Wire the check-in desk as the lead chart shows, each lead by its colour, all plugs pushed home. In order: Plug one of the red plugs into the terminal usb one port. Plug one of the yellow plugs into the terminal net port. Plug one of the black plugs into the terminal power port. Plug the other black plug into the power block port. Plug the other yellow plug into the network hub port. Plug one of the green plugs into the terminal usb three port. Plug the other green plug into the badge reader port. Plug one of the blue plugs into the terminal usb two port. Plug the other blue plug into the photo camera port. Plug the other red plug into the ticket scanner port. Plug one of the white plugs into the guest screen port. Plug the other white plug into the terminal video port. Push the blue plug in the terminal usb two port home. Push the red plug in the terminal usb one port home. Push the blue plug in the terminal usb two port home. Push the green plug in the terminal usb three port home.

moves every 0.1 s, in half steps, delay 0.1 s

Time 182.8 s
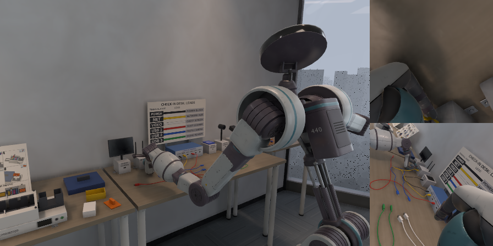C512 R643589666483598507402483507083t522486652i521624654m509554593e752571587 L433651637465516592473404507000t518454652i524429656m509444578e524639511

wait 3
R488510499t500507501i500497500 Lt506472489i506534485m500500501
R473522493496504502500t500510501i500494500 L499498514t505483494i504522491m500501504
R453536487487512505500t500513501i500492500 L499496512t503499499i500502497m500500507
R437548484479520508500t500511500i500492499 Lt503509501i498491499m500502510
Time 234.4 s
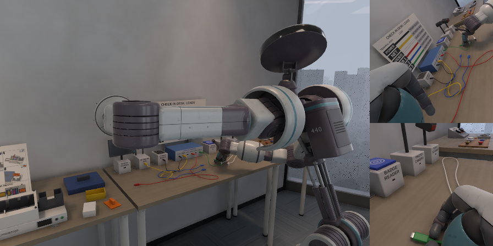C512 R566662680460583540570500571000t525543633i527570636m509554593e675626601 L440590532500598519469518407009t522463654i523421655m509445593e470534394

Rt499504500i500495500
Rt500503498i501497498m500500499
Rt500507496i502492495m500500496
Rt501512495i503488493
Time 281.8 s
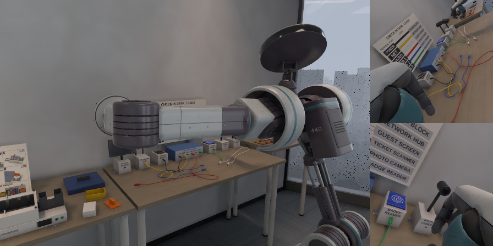C512 R599616694487594531474467591010t524537633i526580635m508554593e720586610 L440590532500598520469519407009t522463654i523421655m509445593e470534394

R551470469505434486500
R553470469503436488500
R551472473501444492500
R547472477498452496500
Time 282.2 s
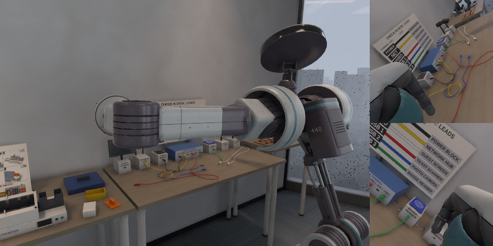C512 R609610687484595528432469566010t524537633i526580635m508554593e739565603 L440590532500598520469519407009t522463654i523421655m509445593e470534394

R546474479496456496500
R548472479496456496500
R549472477494458495500
R555466471493458493500
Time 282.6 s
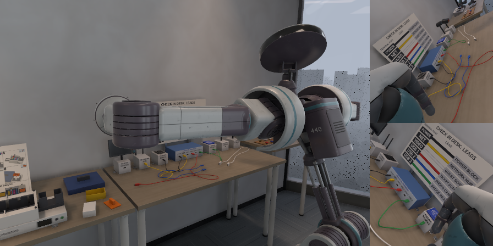C512 R621603680480596521410474536010t524537633i526580635m508554593e748550597 L440590532500598520469518407009t522463654i523421655m509445593e470534394

R566460462489454491500
R572454459489458491500
R568456461490472495500
R558466468492486497500
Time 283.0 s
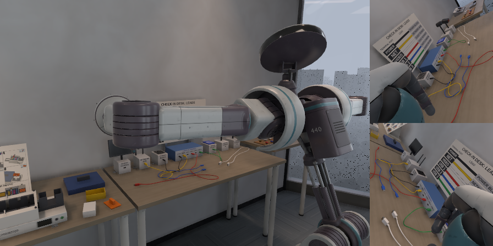C512 R633596673482598512403480511010t524537633i526580635m508554593e752544593 L440590532500598520469518407009t522463654i523421655m509445593e470534394

R541478476
R523488486
hold
hold
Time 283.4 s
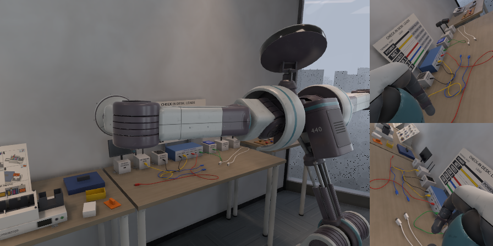C512 R642591667482598508402482506010t524537633i526580635m508554593e756534587 L440590532500598520469518407009t522463654i523421655m509445593e470534394

hold
hold
hold
hold
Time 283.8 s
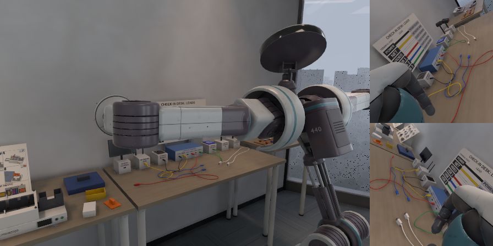C512 R642591667482598507402482506010t524537633i526580635m508554593e756535587 L440590532500598519469518407009t522463654i523421655m509445593e470534394

R502500498
hold
hold
hold
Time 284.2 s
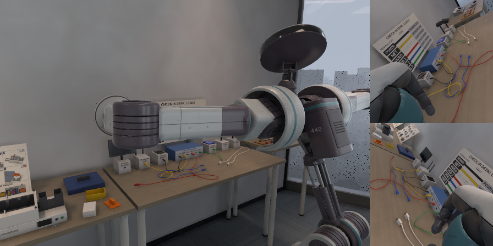C512 R643591667482598507402482506010t524537633i526580635m508554593e756534586 L440590532500598519469518407009t522463654i523421655m509445593e470534394

hold
B500498500
B500495500
B500491500
B500488500
B500486500
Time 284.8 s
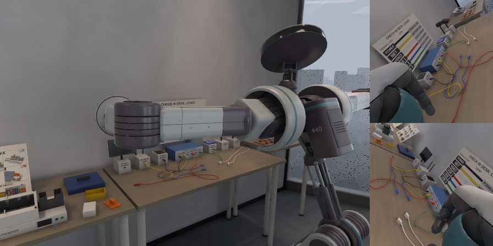C512 R644591668483598507402482506010t524537633i526580635m508554593e758534588 L442590533500598520469519407009t522463654i523421655m509445593e471534395

R502500502 B500483500
B500480500
B500478500
B501476500
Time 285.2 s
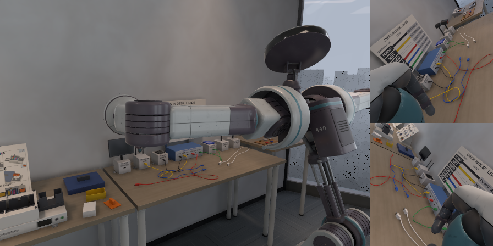C512 R650591672482598507402482506010t524537633i526580635m508554593e764534592 L448590537500598519469518407009t522463654i523421655m509445593e477534399

B501473500
B500471500
B500469500
B500467500
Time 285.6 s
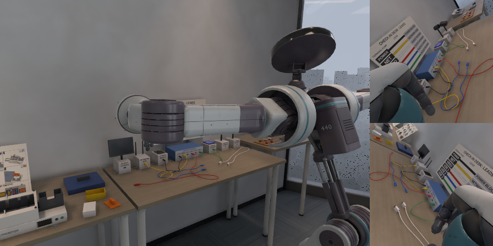C512 R661591680483598507402482506010t524537633i526580635m508554593e776534600 L458590545500598519469518407009t522463654i523421655m509445593e490534408

B500466500
B501465500
B501463500
B500462500
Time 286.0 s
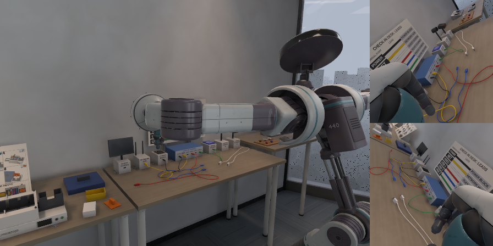C512 R672591687482598507402482506010t524537633i526580635m508554593e785534607 L469590552500598519469518407009t522463654i523421655m509445593e499534414

B500461500
B501461499
B501460499
B500460500
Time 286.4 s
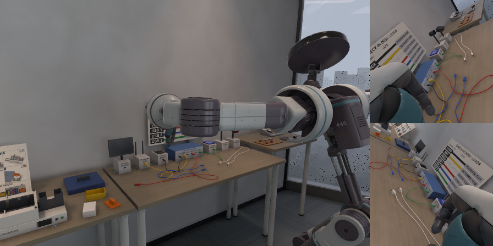C512 R686591697482598507402482506010t524537633i526580635m508554593e799534616 L483590562500598519469518407009t522463654i523421655m509445593e513534424

B500460501
B501461500
B501461500
B500462500
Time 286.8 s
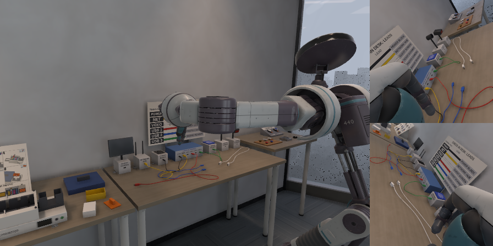C512 R702591708482598507402482506010t524537633i526580635m508554593e817534628 L499590573500598519469518407009t522463654i523421655m509445593e530534436

B500463500
B500464500
B501465500
B501467500
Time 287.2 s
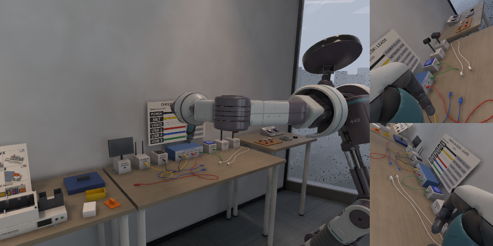C512 R715591717482598507402482506010t524537633i526580635m508554593e830534637 L513590582500598519469518407009t522463654i523421655m509445593e543534445

B500469500
B500471500
B500473500
B500475500
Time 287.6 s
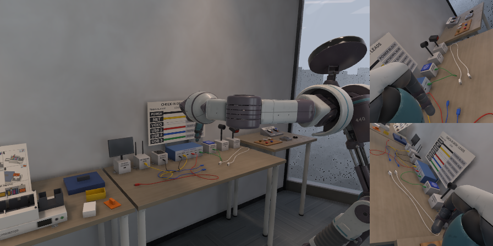C512 R726591725482598507402482506010t524537633i526580635m508554593e841534645 L523590589500598519469518407009t522463654i523421655m509445593e554534452

B500477500
B501480500
B501483500
B500486500
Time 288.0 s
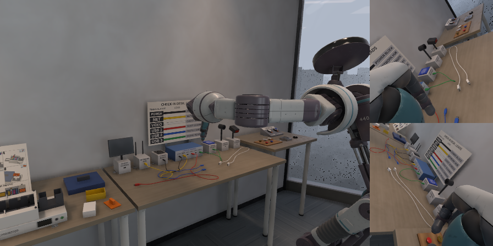C512 R734591730482598507402482506010t524537633i526580635m508554593e848534650 L531590595500598519469518407009t522463654i523421655m509445593e561534457

B500488500
B500491500
B500494500
hold
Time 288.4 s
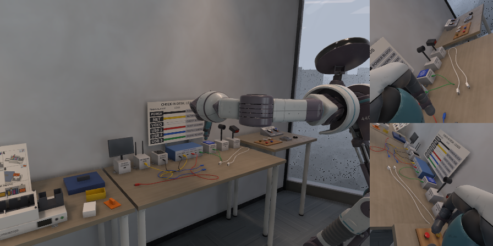C512 R737591732482598507402482506010t524537633i526580635m508554593e851534652 L535590597500598519469518407009t522463654i523421655m509445593e564534459

hold
hold
hold
hold
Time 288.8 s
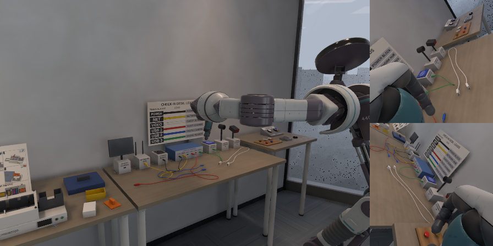C512 R737591733482598507402482506010t524537633i526580635m508554593e851534652 L535590597500598519469518407009t522463654i523421655m509445593e565534460

hold
Li500499500
Lt499506501i499491502
Lt499522502i498474502
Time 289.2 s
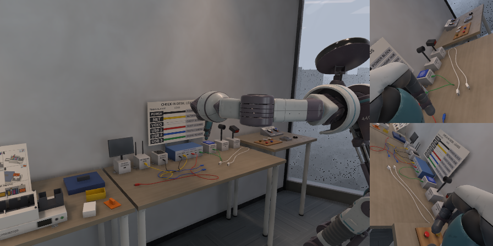C512 R738591733482598507402482506010t524537633i526580635m508554593e851534652 L535590598500598519469518407010t522463654i523421655m509445593e565534460

Lt499535501i498460499
Lt500543497i499460496
Lt500531496
hold
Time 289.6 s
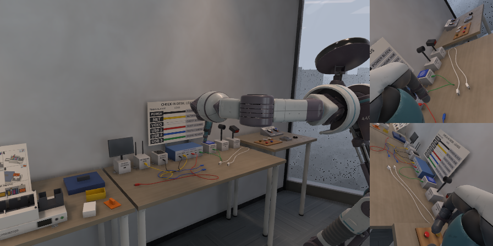C512 R737591733482598507402482506010t524537633i526580635m508554593e851534652 L535590598500598519469518407071t521503654i521376654m509445593e565534460

hold
hold
Lt501501500
hold
hold
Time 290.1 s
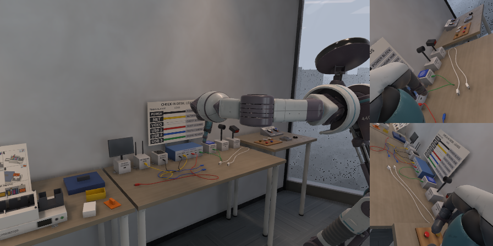C512 R737591733482598507402482506010t524537633i526580635m508554593e851534652 L535590598500598519469518407085t521514652i521371653m509445593e565534460

L497510506502498500500t500492501i500503501
L495522512508492499500t499488502i500507502
L492536515520480498500t499487501i500510501
L492542517530468499500t500490501i500511501
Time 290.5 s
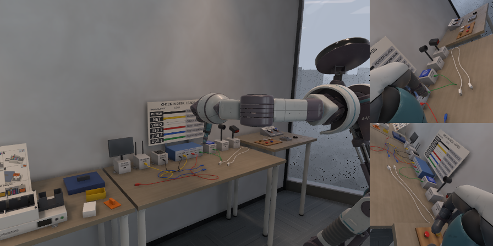C512 R737591733482598507402482506010t524537633i526580635m508554593e851534652 L534595600499597526476525406072t521504653i521378655m509445593e565533459

L492546517536458500500i500510500
L492546519538452500500i500510500
L492550519536448500500t500499498i500510500
L492552521532446499500t500495499i500510495
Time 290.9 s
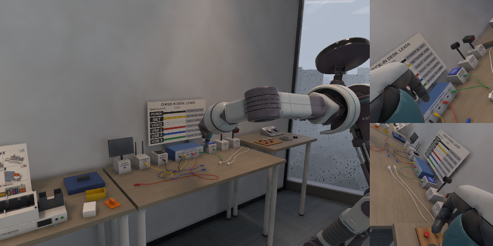C512 R738591733482598507402482506010t524537633i526580635m508554593e851534652 L532603605490588546502546411060t522498654i521390655m509445593e568529456

L491554527526444497500t500492499i501510489
L491556531519444490500t500491499i502510485
L491564533508450481500t500491493i503509485
L488566535499456472500t502489485i503509491
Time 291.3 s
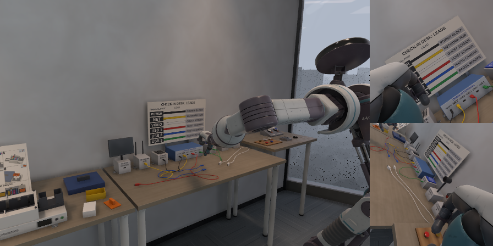C512 R738591733482598507402482506010t524537633i526580635m508554593e851534652 L529614611475581553539558429043t522489653i523405642m509445593e566538458

L487562531492470463500t503489481i502510496
L487556527488486459500t501491486i501510499
L488544523490496461500t500492494i500505500
L492536517493502465500t500491498i501505500
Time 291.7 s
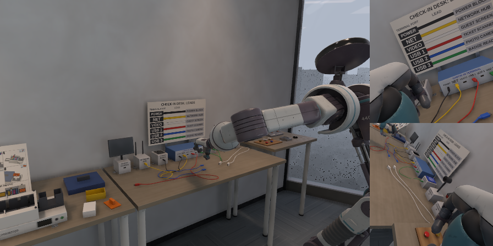C512 R737591733483598507402482506010t524537633i526580635m508554593e851534652 L527628617491589544565539435023t524475634i526417635m509445593e561550467

L493530513495506469500t500492500
L493528513495508471500t500494500
L495528512497508472500t500498500i500501500
L495526510499508474500t500498500
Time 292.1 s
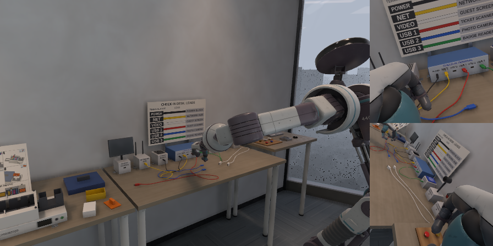C512 R738591733482598507402482506010t524537633i526580635m508554593e851534652 L527635620514590541569521430013t524466634i526420635m509445593e558554472

L495524508498508478500t500498500
L497524508500508478500t500500499i500502499
L497526508500508478500t501496498i501506498m500500497
L499534508500510476500t500498500i499500500m500501500
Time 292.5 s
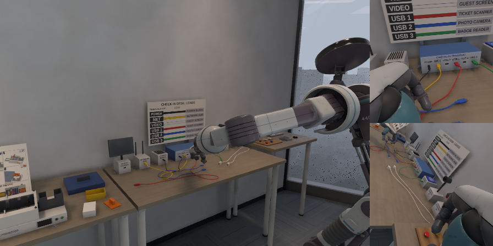C512 R738591733482598507402482506010t524537633i526580635m508554593e851534652 L526641622534586539566507426010t524464633i526422634m509445592e556558478

L503544510500510476500t500497499i500502499m500500499
L505540509502508484500t500500501i500497501m500500502
L506530505i500498501
L504514502m500500501
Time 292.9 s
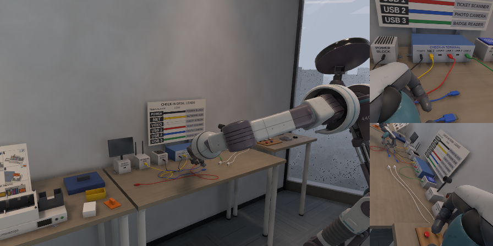C512 R737591733482598507402482506010t524537633i526580635m508554593e851534652 L527648623546581537562500422007t524462633i527422634m509446593e556564482

hold
hold
L500502498
L500502500
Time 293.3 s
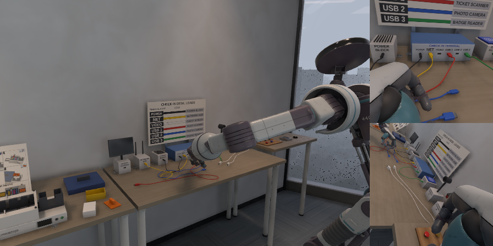C512 R738591733482598507402482506010t524537633i526580635m508554593e851534652 L528649623545581537562501422009t524463633i526421635m509446593e556565483

L501504508500498500500
L504510517500496500500e494500516
L507522529500494500500
L510532539500492500500
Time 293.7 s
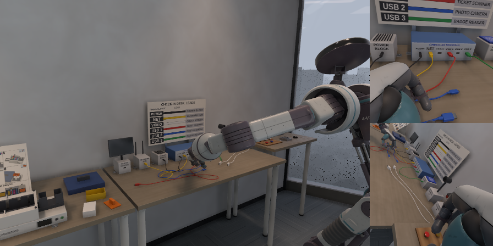C512 R738591733482598507402482506010t524537633i526580635m508554593e851534652 L528651627545581538565501424009t524463633i526421635m509446593e555566486

L511538533498492500500
L508536523
L507528511500498500500
L506520503
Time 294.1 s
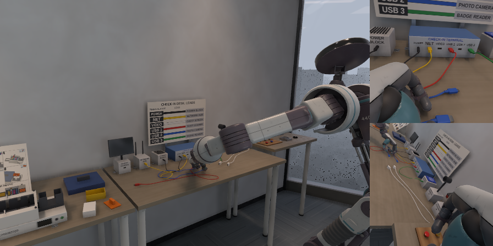C512 R737591733482598507402482506010t524537633i526580635m508554593e851534652 L530658632544581539567500426009t524463633i526421635m509446593e554569491

L500508500
hold
hold
hold
hold
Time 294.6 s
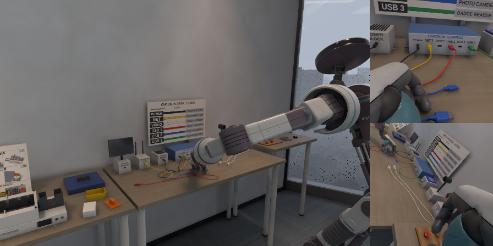C512 R738591733482598507402482506010t524537633i526580635m508554593e851534652 L530660632544581539567500426009t524463633i526421635m509446593e554570491

L500502502
L500504502
L502506500
L500508500
L500508500
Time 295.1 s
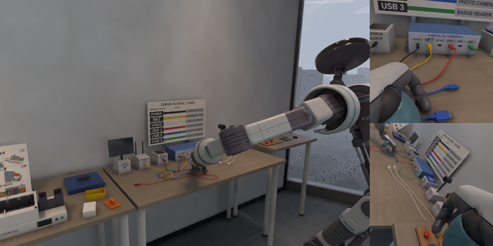C512 R737591733482598507402482506010t524537633i526580635m508554593e851534652 L531661633544581539567500426009t524463633i526421635m509446593e554571492

L500506500
L500506500
L500508500
L500510498
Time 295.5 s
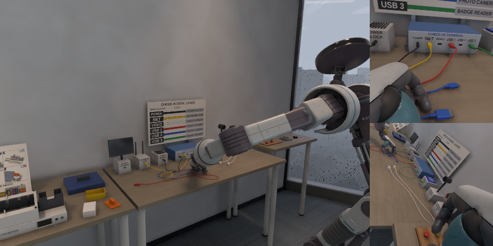C512 R738591733482598507402482506010t524537633i526580635m508554593e851534652 L530662633544581540567500426009t525463633i526421635m509446593e554572492

L500500500t499500500
hold
hold
hold
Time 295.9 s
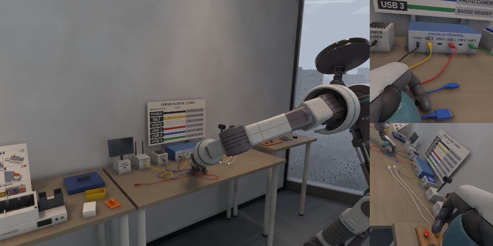C512 R737591733482598507402482506010t524537633i526580635m508554593e851534652 L530662633544581539567500426009t525463633i526421635m509446593e554572492

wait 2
Lt500498501i500503500
L502502500t499496500i500505500
Li500505500
L502504500t500497500i501505500
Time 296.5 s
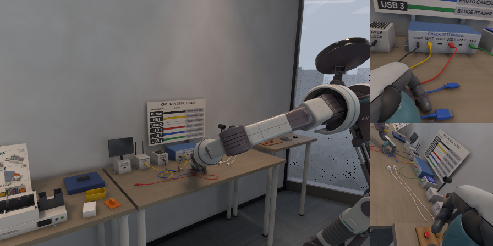C512 R738591733482598507402482506010t524537633i526580635m508554593e851534652 L531662633544581539567500426005t525460633i526424635m509446593e554572492

L500504502t500497500i501505500
Li501505500
Lt499497500i500505500
Lt499497500i500505500
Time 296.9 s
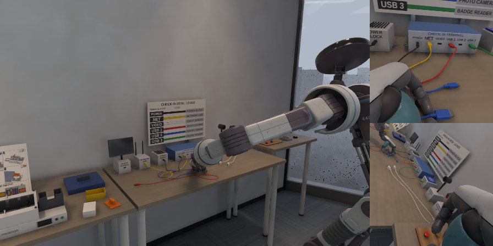C512 R738591733482598507402482506010t524537633i526580635m508554593e851534652 L531662633544581539567500426000t525458633i527429636m509446593e554572492

Lt499496500i500504500
hold
Lt499499500i500502499
Lt500495498i501506497m500500497
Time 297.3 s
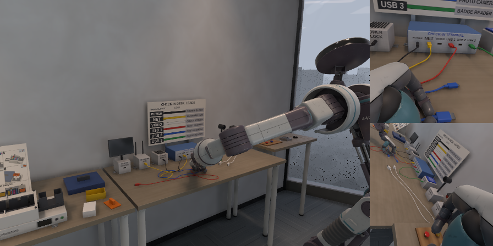C512 R738591733482598507402482506010t524537633i526580635m508554593e851534652 L531662633544581539567500426000t525455633i527433636m509446593e554572492

Lt500491496i502510495m500501496
L502496500t500490495i502511494
L504488502m500500496
L506472505t501491496i502509495m500500496
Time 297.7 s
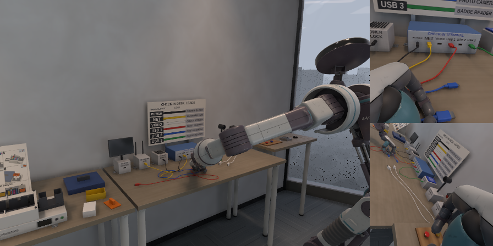C512 R737591733482598507402482506010t524537633i526580635m508554593e851534652 L531662633544581539567500426000t525455633i528435635m509447589e554571492

L509458507t500494498i501506497m500500496
L517446512500494500500t500495498i501505497m500500496
L530444517500488500500m500500496
L542450522502486500500i501506497m500500496
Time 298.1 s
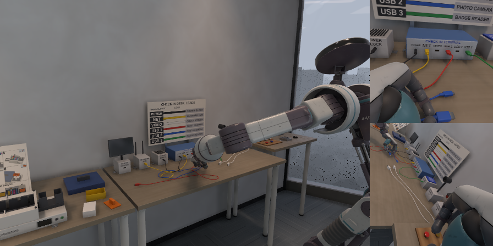C512 R737591733482598507402482506010t524537633i526580635m508554593e851534652 L533654634543581540569500427000t525455633i528435636m509446585e554568490

L550460527502484498500t500493497i501507496m500500496e505510490
L553464529500482498500t501492497i502508496m500499497e506524497
L563470534500478500500t501491496i502509495
L574472542502474500500t501490495i502510494m500498499
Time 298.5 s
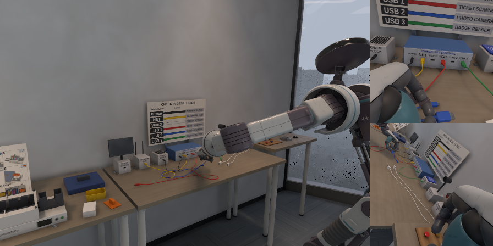C512 R738591733482598507402482506010t524537633i526580635m508554593e851534652 L543644640538580545577500436000t525455633i528435636m509446580e554568489

L584478547502468500500t501489495i502511493
L587482551502464500500e507566551
L589486553502462500500e509574569
L589486555502462500500e515582586
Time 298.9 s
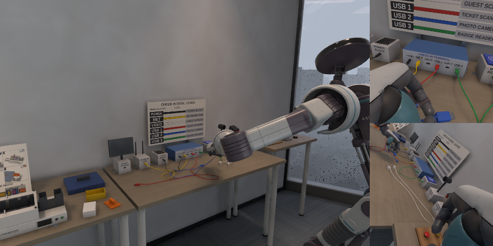C512 R738591733482598507402482506010t524537633i526580635m508554593e851534652 L562639651525580555591500458000t524454633i528435636m509444579e556583499

L587486557500462500500e522588603
L587486557500460500500e530590618
L584488561500460500500e541590633
L580486566500460500500e550582646
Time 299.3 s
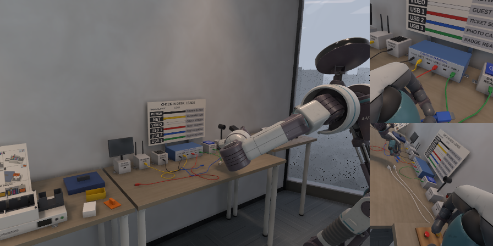C512 R737591733483598507402482506010t524537633i526580635m508554593e851534652 L579635663509578562599500487000t524454633i528435636m509444579e562602522

L561486574500460502500e555566650
L536484578500460502500e558548646
L490488559500460502500e543526611
L442496532498460502500e525508567
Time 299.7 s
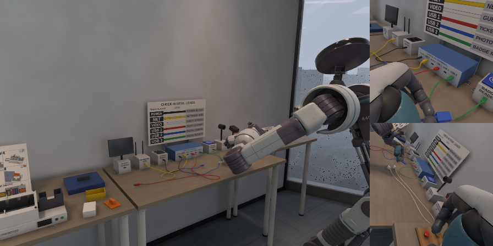C512 R738591733483598507402482506010t524537633i526580635m508554593e851534652 L588631679490577563599500516000t524454633i528435636m509444579e573613550

L410500513500462502500e510498537
L403504502500462500500e506496525
L401512502500464500500e506498523
L403514508500466502500e507494527
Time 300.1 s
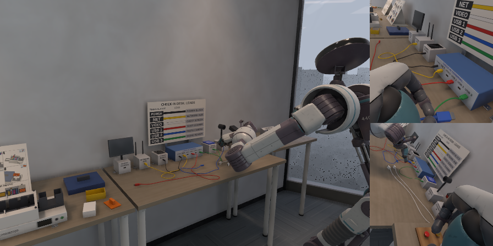C512 R737591733483598507402482506010t524537633i526580635m508554593e851534652 L568631680472577558590499544000t524454633i528435636m509444579e574612556

L404526514500468502500e511496533
L403536522500470502500e514496542
L413550527500474502500e518500544
L428560533500480502500e522502544
